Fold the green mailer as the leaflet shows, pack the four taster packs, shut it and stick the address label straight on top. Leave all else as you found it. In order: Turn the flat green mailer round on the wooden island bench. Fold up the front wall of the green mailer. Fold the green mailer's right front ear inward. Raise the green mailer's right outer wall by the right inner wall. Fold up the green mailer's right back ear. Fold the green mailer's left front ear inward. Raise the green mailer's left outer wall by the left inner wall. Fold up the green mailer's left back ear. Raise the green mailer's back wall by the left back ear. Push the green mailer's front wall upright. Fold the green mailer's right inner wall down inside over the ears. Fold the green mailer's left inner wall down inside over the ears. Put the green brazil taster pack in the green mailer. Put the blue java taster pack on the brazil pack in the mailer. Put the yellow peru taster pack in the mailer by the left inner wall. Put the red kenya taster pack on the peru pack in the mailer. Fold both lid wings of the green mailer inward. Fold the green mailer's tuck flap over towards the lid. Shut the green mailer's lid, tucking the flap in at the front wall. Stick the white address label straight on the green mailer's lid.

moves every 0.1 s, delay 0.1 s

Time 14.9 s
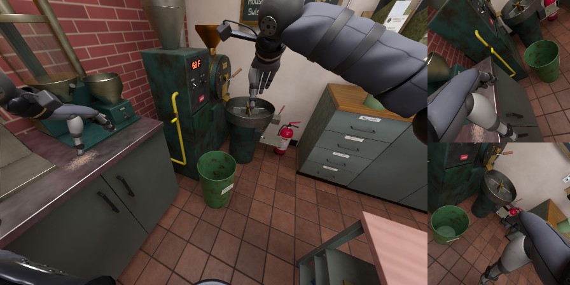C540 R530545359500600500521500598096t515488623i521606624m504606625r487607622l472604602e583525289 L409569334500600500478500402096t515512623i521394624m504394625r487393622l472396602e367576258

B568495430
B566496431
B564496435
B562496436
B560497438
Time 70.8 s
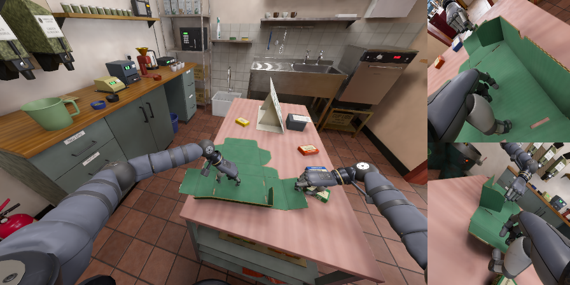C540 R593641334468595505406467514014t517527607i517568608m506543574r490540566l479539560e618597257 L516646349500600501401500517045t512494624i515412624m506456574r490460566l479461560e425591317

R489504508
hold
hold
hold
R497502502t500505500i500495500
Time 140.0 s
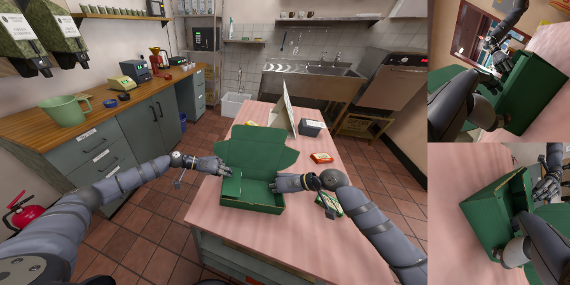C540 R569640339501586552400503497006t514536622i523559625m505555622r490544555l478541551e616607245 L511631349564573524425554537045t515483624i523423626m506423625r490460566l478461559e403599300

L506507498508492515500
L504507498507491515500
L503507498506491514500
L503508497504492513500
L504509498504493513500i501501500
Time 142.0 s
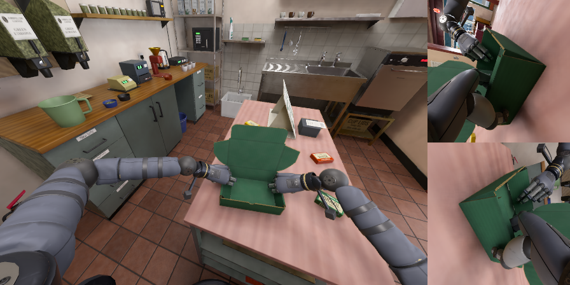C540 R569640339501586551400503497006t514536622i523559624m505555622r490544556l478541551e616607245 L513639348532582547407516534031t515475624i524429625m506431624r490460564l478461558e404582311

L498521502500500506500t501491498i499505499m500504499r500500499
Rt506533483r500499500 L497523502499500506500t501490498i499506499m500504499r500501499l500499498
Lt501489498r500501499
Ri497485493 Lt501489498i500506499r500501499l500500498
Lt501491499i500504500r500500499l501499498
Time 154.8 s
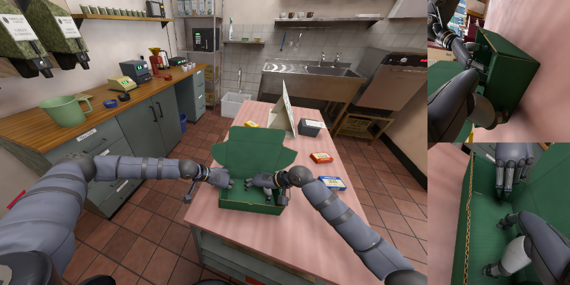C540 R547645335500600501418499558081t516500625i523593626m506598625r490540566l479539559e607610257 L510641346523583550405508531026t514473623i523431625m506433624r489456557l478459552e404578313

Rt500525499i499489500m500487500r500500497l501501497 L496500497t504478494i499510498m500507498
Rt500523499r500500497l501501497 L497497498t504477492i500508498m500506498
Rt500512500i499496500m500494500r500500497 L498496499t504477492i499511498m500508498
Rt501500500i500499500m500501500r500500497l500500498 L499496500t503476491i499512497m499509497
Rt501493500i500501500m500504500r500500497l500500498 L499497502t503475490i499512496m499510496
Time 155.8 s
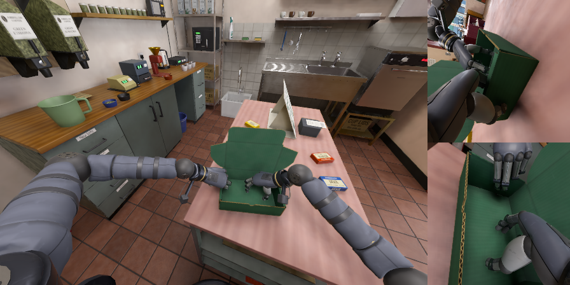C540 R547645335500600500418500557062t515511625i524588626m506590625r490541559l479541553e607610256 L508640344523584549405508531005t516463623i524442623m507444622r490457558l478459553e401576311

Rt500490500i500505500r500500503l501499503 L500508501t502469485i498512496m499512495
Rr500500503 L500510501t502467483i497512495m499513493
Rl500499502 Lt502466482i497513495l500500499
Rr500500502 L500510501t503465481m500514493r500501499
Rm500503500l500500501 Lt503464481
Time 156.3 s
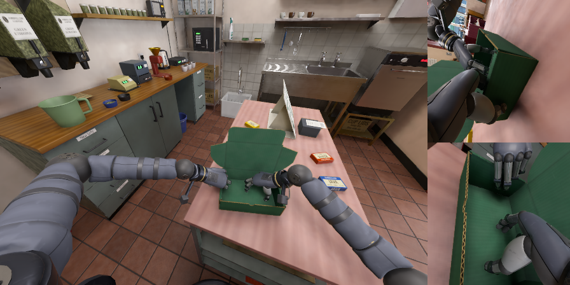C540 R547645335500600500418500558071t515505625i524592626m506591625r490541563l479539557e607610257 L508640345523584549405509530004t515463623i522443624m504445623r490456558l478459552e402577312

Rt500495499 Lt503463479i498514494m499514492r500501499
Rl501500501
hold
R502513499r500500501 L499506499499500498500
R502513499498500498500 L499500497499498495500
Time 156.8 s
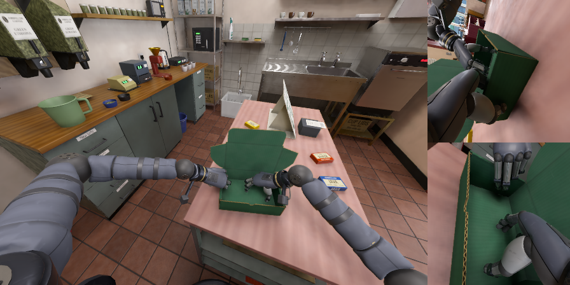C540 R547645335500600500418500558074t515503625i524592626m506592625r490541564l479539558e607610256 L508640344523584549405509530004t515463623i522443624m505445623r490456557l478459552e401577312

L499498496498498493500
L499497497498500491500
Rm500501501 L500500498499500492500
L501504499m500516490r500500498l500499499
L501507499500500499500
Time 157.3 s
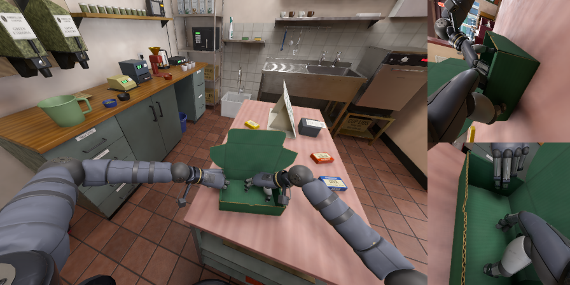C540 R547645335500600500418499557075t515502624i525592626m506593625r490541565l479539558e607610256 L507640343531582549406520528004t514462623i522443624m505444624r490457557l478459551e398578308

L501511499500501501500
L501514499500501502500
L501517499499500502500
L501519499499500502500t506463480i498515493m503515492
L501520499
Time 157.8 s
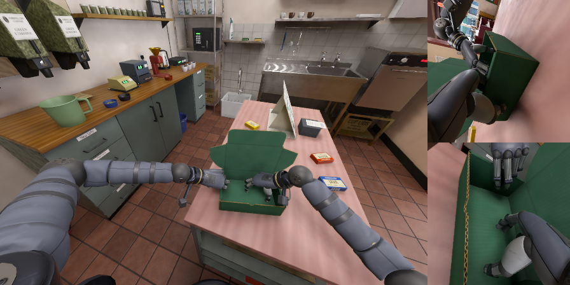C540 R547645335500600501418499558075t514502624i524592626m506593625r490541565l479539558e608610256 L508640344531582549406519528004t514462623i522443624m502445623r490455556l478458551e399579309

L501521499
hold
hold
hold
Lt505471487i499511495m504511494
Lt502490497i500504499m502504499r500501500
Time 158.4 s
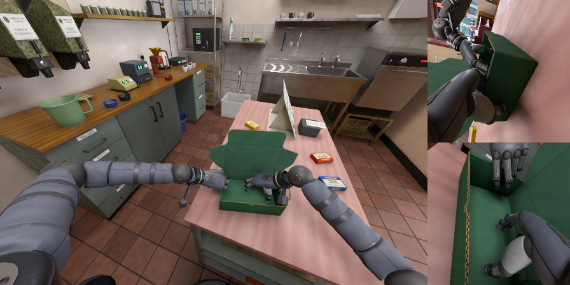C540 R547645335500600501418499558075t514502624i524592626m505593625r490541565l479539558e608610257 L508640344530581550406518528004t513463623i522444624m501445624r490456556l478458551e399580309

Lt500501500i500499500m499499500r500500501
Lt500502500i499498500m497498500r500500501
Lt500502500i499496500m498497500r499500500
Lt500503500i500496500m498496500r499500500
Lt501514500i501487501m501487501r499500503l501502503
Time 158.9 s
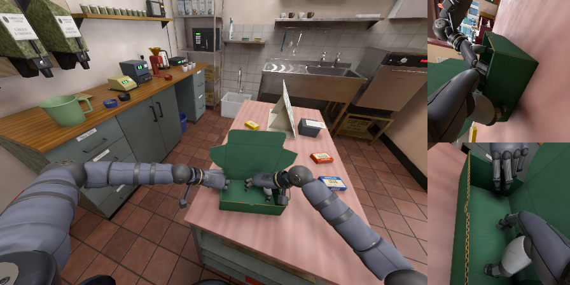C540 R547645335500600501418499558075t514502624i524592626m506593625r490541565l479539558e608610257 L508640344531581550406519529010t513466623i522441624m501443624r490455556l478458550e399580309

Lt502524500i501479501m502479501r500502505l500501503
Lt502528500i501473501m502475501r500504510l501502506
Lt501522500i501476500m503476500r500505511l500501503
Li501487500m504485500r500502513l501502503
Li500496500r500500512l501501503
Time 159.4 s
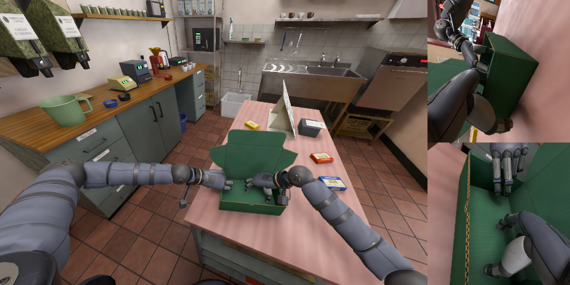C540 R547645335500600501418499558075t514502624i524592626m506593625r490541565l479539558e608610257 L508640344532580550406520529070t515496624i523410626m502413626r490460559l478460556e399580309

Lm502498500r500499512
Lr499498512
Lr499497512l500500501
Lr499497512
L502520501t500499501r499497511
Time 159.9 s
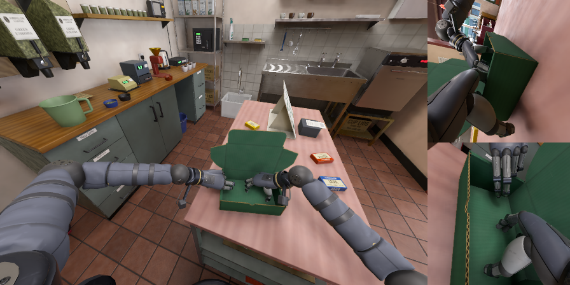C539 R547645335500600501418499558075t514502624i524592626m505593625r490541565l479539558e608610257 L508640344533580551406520529080t515501624i524406626m506406625r490462564l479461559e398580308

L502513501498500504500
L503504501497499504500r499496510
L502495502493497505500r500496509
L501486502490494506500r500496505
L498478500488493507500
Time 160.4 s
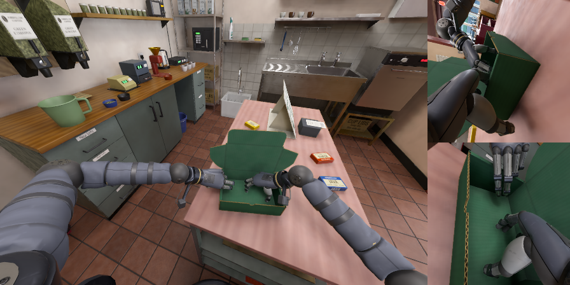C540 R547645335500600501418499558075t515502624i525592626m506593625r490541565l479539558e608610256 L507638343529583548405519526080t515500625i524406626m506406625r489459574l478461559e398579308

L495474498486494507500r500501495
R502513499 L491470496486496507500r500502494e499473506
L490468493486497507500
L492470492488498506500r500501497
L494477494490499504500r500500498
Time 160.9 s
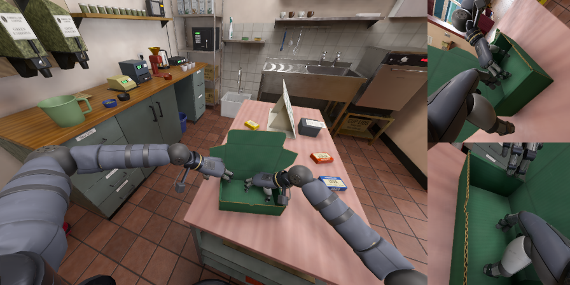C540 R547645335500600501418499558075t515502624i525592626m506593625r490541565l479539558e607610256 L503624340515595529401512513080t515500625i524406626m506406625r490459569l478461559e397568310

R503513499 L497488498494500503500r500500498
L500497501r500500498
L501501502499500500500
hold
hold
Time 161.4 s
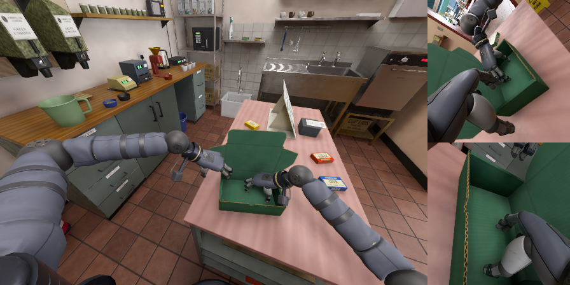C540 R547645335499600501418499558075t515502624i525592626m506593625r490541565l479539558e607610256 L501617337511597520401509511080t515500625i524406626m506406625r490459567l478461559e397564311

hold
hold
L501502503
L502502503
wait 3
R502499499
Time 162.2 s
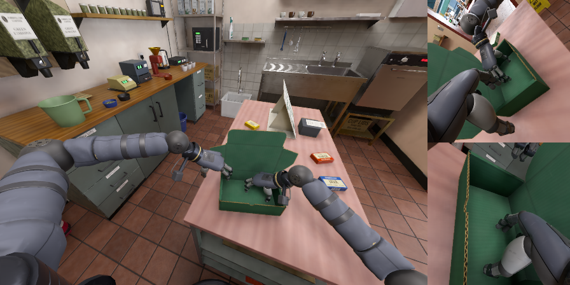C540 R547645335500600501418499558075t515502624i525592626m506593625r490541565l479539558e607610256 L501617338511597520401509511080t515500625i524406626m506406625r490459566l478461559e397564311

R502484499
R501466501t500498500i500501499m501500500r500499501l500500502
R501454500500501499500t500499500e508481513
R505453498500504500500l500500501 L499500499
R511460498500507500500
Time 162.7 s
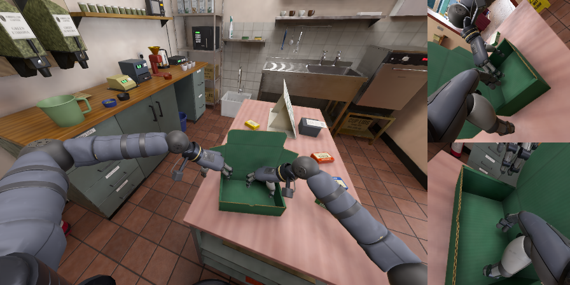C540 R547633334501600499419502558079t515499624i524593625m507594625r490540566l479539560e609605259 L501617337511597520401509511080t515500625i524406626m506406625r490459566l478461559e397564310

R519474498499512500500
R525486497500517500500
R528494496500519500500
R528497495500519500500
R528498496500519500500
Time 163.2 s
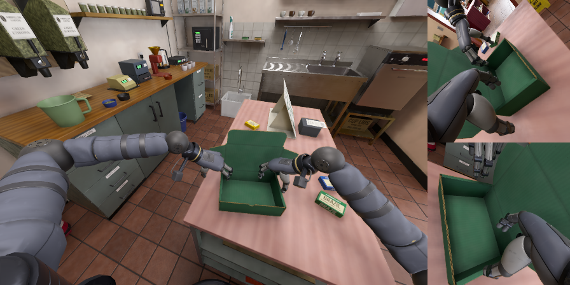C540 R558620332501600499435502576079t515499624i524594625m507594625r490540566l479539560e616600255 L501617337511597520401509511080t515500625i524406626m506406625r490459566l478461559e397564310

R528499497500519500500
R528499497500518500500
R528499496500518500500
R528500495500519499500
R528501496500519499500
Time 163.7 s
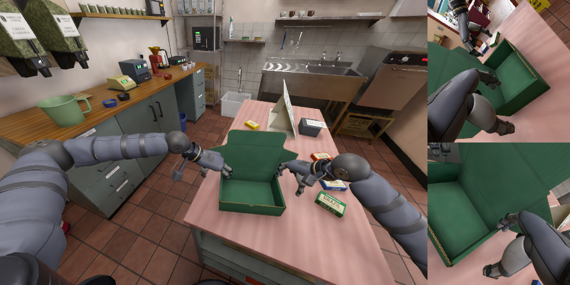C540 R573619331500600499466501594079t515499624i524594625m507594625r490540566l479539560e622598245 L501617337511597520401509511080t515500625i524406626m506406625r490459566l478461559e397564310

R527503496500518500500
R528503497500519500500
R528505496500519499500
R528505496500518499500
R527507496500518500500
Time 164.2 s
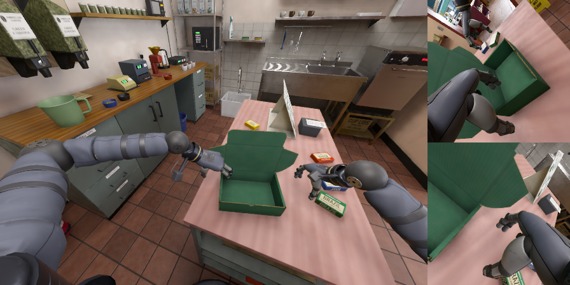C540 R588620329500600499501501600079t515499624i524594625m507594625r490540566l479539560e625597238 L501617337511597520401509511080t515500625i524406626m506406625r490459566l478461559e397564310

R528508496501519500500
R528509496501519499500
R527510496500519499500
R528510496500519500500
R528510496500518500500
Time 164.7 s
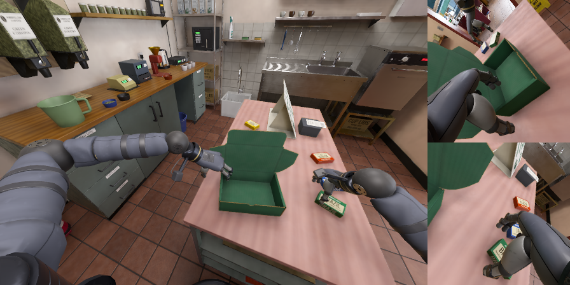C540 R603625327500600500535500594079t515499624i524594625m507594625r490540566l479539560e626597232 L501617337511597520401509511080t515500625i524406626m506406625r490459566l478461559e397564310

R528510496500518499500
R527511496500519499500
R525510497500518500500
R522509497500515500500
R514505498500509499500
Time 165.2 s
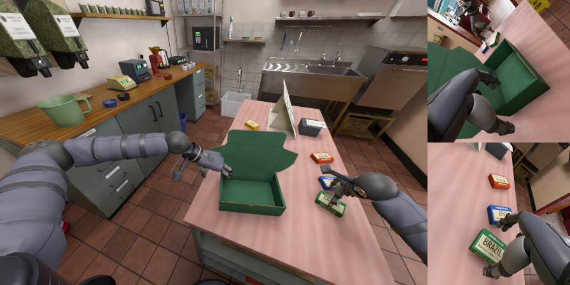C540 R618630325500600500565500576079t515499624i524594625m507594625r490540566l479539560e626598230 L501617337511597520401509511080t515500625i524406626m506406625r490459566l478461559e397564310

hold
hold
R499500500500500500500
R500501500t500501500i500498500
R500509500t500508501i499495501m499496500l500500499
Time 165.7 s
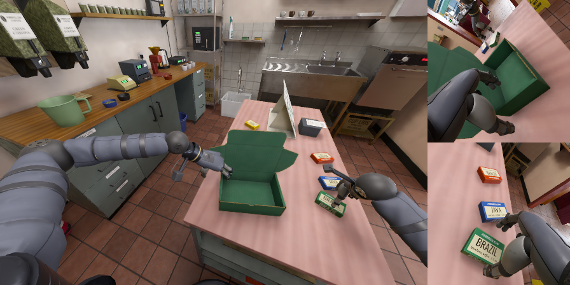C540 R622632324500600500571500570079t515499624i524594625m507594625r490540566l479539560e626599230 L501617337511597520401509511080t515500625i524406626m506406625r490459566l478461559e397564310

R500517500t500503500i500498500m499497500l501500500
R500522500t501509500i500495500m500495500r500500499l500500499
R500523500t500498500i500501500m501500500r500500501l500500501
R500522500t500497500m500501500r500500501
R500518500
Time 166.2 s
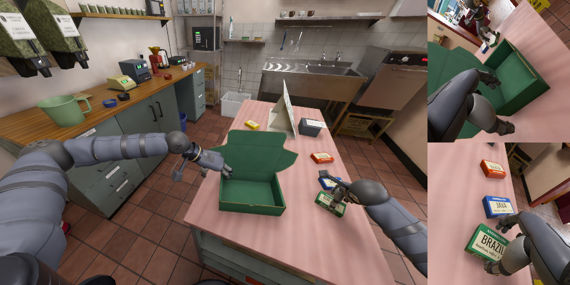C540 R622640325500600500571500570068t515507625i524589625m507590625r490540565l479539559e624602229 L501617337511597520401509511080t515500625i524406626m506406625r490459566l478461559e397564310

R500511500
hold
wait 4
R500499500
hold
R500499500
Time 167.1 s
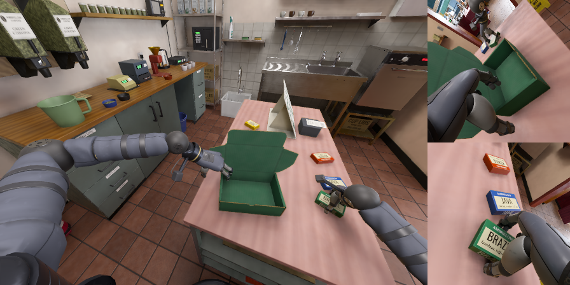C540 R622645325500600500571500570073t515503625i524591626m506591625r490540566l479539560e623603228 L501617337511597520401509511080t515500625i524406626m506406625r490459566l478461559e397564310

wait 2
Rt500504500i500496500m500495500
hold
Ri500496500m500495500
Rt500503500i500496500m500495500
Rt500503500i500496500m500495500
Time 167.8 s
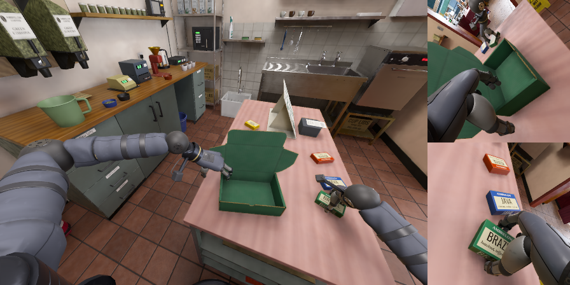C540 R622645325500600500571500570065t515506625i524587626m506586625r490540566l479539560e623603228 L501617337511597520401509511080t515500625i524406626m506406625r490459566l478461559e397564310

Rt500503500i500496500m500495500
Rt500504500i500495500m500499500
Rt500499500i500495500m500501500
Rt500501500i500500499m500499500l500500499
Rt500506500i500499500m500496500r500501498l500500498
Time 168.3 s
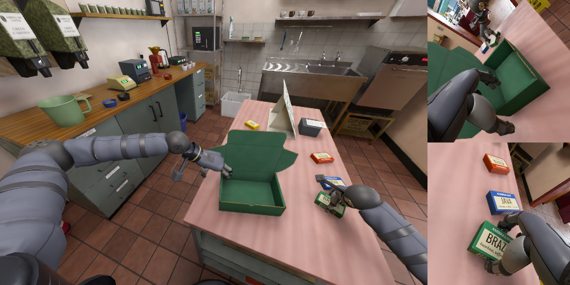C540 R622645325500600500571500570060t515507625i524581626m506583625r490540566l479539560e623603228 L501617337511597520401509511080t515500625i524406626m506406625r490459566l478461559e397564310

Rr500500497l501500497
Ri500497500r500500497
Rm500496499r500500497l501500497
Rr500500497
Rt501506500r500500497l500500498
R500493500
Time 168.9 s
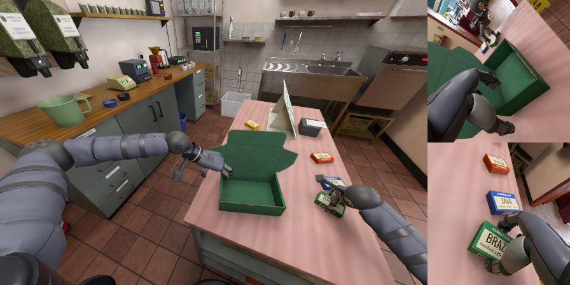C540 R622645325500600500571500570057t515509625i524581625m506581625r490540561l479539555e623603228 L501617337511597520401509511080t515500625i524406626m506406625r490459566l478461559e397564310

R500480500
R495469501500499500500r500501499l500501499
R485464502500496500500e506490509
R471467503500492500500e503493512
R459473504500489500500e498499516
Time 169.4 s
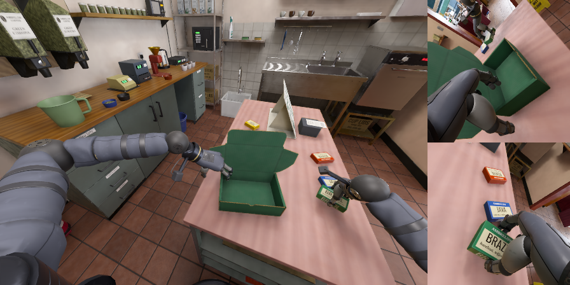C540 R617632325500600500568500573057t516509625i524581625m506581625r490541560l479540554e625600230 L501617337511597520401509511080t515500625i524406626m506406625r490459566l478461559e397564310

R451478506499487500500
R449480506499486500500
R448482506500485501500
R448485506500485501500
R447489506500485500500
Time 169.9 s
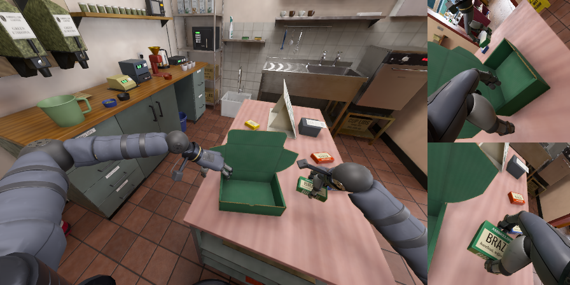C540 R591621328500600500547500588057t516509625i524581625m506581625r490541560l479540554e621602241 L501617337511597520401509511080t515500625i524406626m506406625r490459566l478461559e397564310

R446494507500485500500
R445497507500485501500
R446500506500485501500
R448506506500486500500e479506522
R452513505500487500500
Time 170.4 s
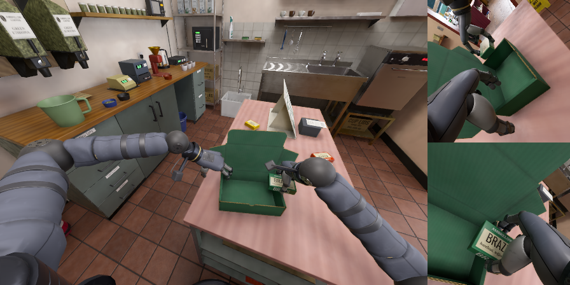C540 R562619331500600500521500598057t516509625i524581625m506581625r490541560l479540554e610606256 L501617337511597520401509511080t515500625i524406626m506406625r490459566l478461559e397564310

R465523504500490501500
R482535502500495501500t499506500r499501499
R495541500
R500539499
R501532499
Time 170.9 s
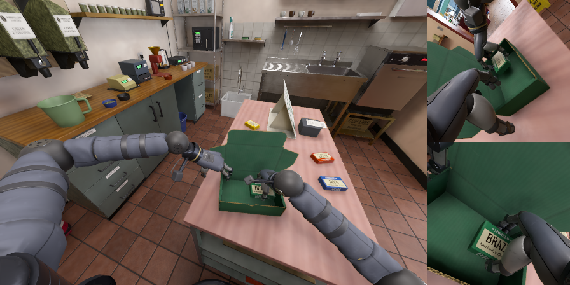C540 R549635332500600499510501600057t515509625i524581625m506581625r490541559l478540554e603612257 L501618337511597520401509511080t515500625i524406626m506406625r490459566l478461559e397564310

R501524500
R500515500
R500506500
hold
hold
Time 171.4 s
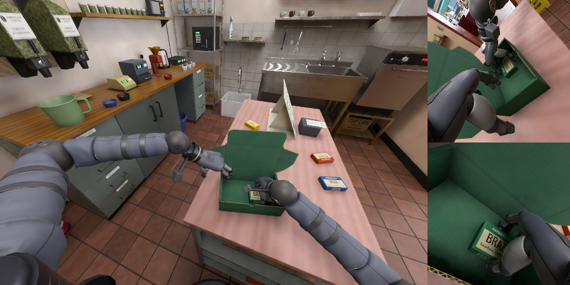C540 R549644332500600500510500600057t515509625i524581625m506581625r490542559l478540554e603616252 L501618337511597520401509511080t515500625i524406626m506406625r490459566l478461559e397564310

Rt500504500m500498500
Rt500501500i500499500m500499500
Rt500499500i500501500m500501500
Rt500498500i500502500m500502500
Rt500497500i500504500m500504500
Rt500496500i500505500m500504500
Rt500496500i500507500m500507500r500500502l500500502
Rt500498500r500500503
Rr500500504
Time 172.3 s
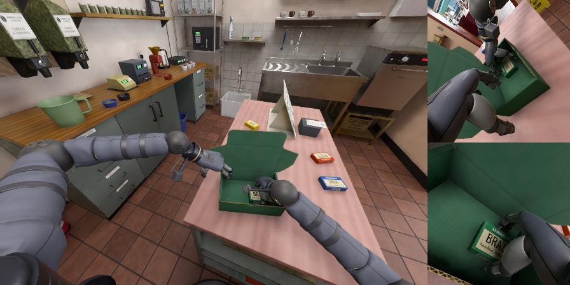C540 R549644332500600500510500600070t515503625i524589625m506588625r490541560l478540555e603616252 L501618337511597520401509511080t515500625i524406626m506406625r490459566l478461559e397564310

Rl500500502
Rr500500502
Rr500500502l500500502
hold
R500498499t500496500i500504500m500504500
R500486500r500499501l501500501
R500472500e504490512
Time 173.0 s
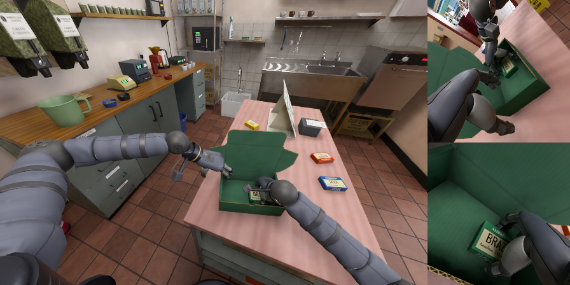C540 R549644332500600500510500600074t515502625i524591625m506591625r490541565l478540558e603615252 L501618337511597520401509511080t515500625i524406626m506406625r490459566l478461559e397564310

R500461500500499500500r500499501l501499501
R500455500
R501451501
R503449501
R506448501
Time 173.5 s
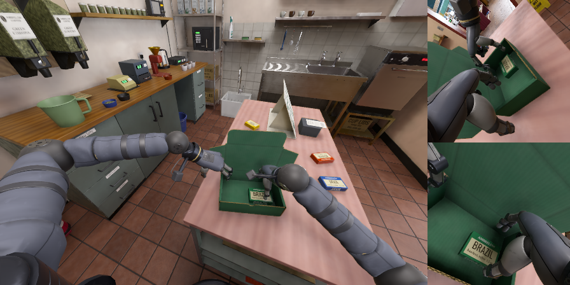C540 R549623333500600500509500600080t515499625i524594625m506594625r490540566l479539559e604609261 L501617337511597520401509511080t515500625i524406626m506406625r490459566l478461559e397564310

R508447501e503474524
R509446502e511461524
R509446502e519449521
R509446502e521443516
R509447500e520443510
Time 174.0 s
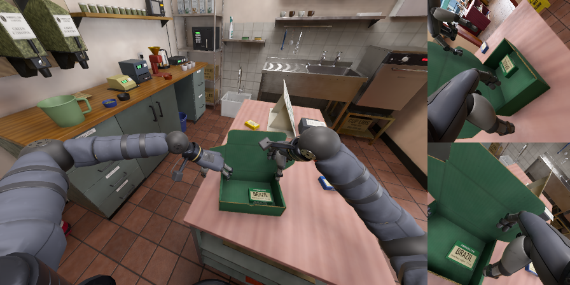C540 R554595333500600500509500600080t515499625i524594625m506594625r490540566l479539559e608591273 L501617337511597520401509511080t515500625i524406626m506406625r490459566l478461559e397564310

R511448493e520443502
R511452483e521446493
R511463468e526454480
R512477456500499500500e528460468
R516489451e531469456 Le500500500
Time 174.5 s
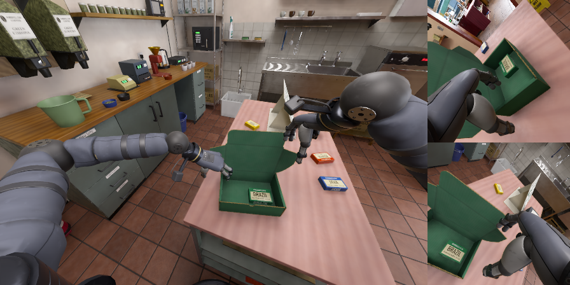C540 R559569326500600500509500600080t515499625i524594625m506594625r490540566l479539559e620562272 L501618337511597520401509511080t515500625i524406626m506406625r490459566l478461559e397564310

R522496455e528483452
R534500475
R544501498
R548502517
R547501527
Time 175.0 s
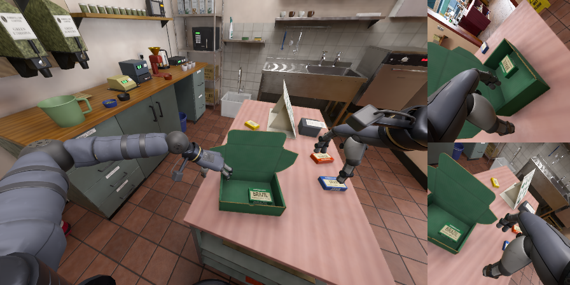C540 R574566310500600500508500600080t515499625i524594625m506594625r490540566l479539559e634555248 L501617337511597520401509511080t515500625i524406626m506406625r490459566l478461559e397565310

R546500530500499500500
R545500531
R545500531
R545501531
R545501530
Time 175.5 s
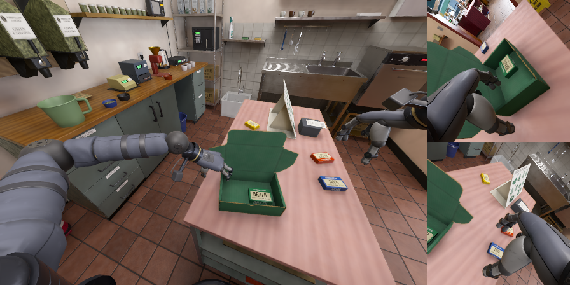C540 R599566326499600499507501600080t515499625i524594625m506594625r490540566l479539559e635558243 L501617337511597520401509511080t515500625i524406626m506406625r490459566l478461559e397564310

R545501530
R544505530
R543511529
R538523525
R531535519
